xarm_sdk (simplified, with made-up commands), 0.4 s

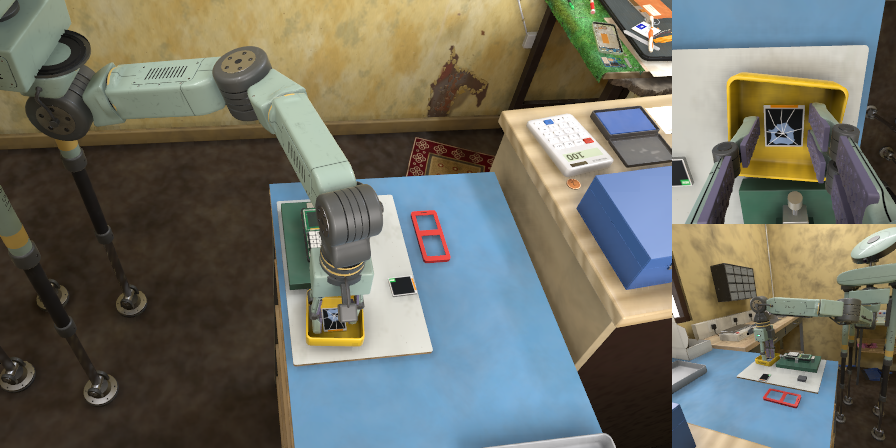R 753 -337 30, 0 0 -100, -98 -20 0, 44. Camera 738 -823 853, 0 63 -78, 99 9 7
arm.set_servo_cartesian([753.5, -337.2, 29.6, 179.9, 0.0, -78.6])
arm.set_gripper_position(315)

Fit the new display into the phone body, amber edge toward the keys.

arm.set_servo_cartesian([755.0, -335.4, 54.7, 179.9, 0.0, -76.9])
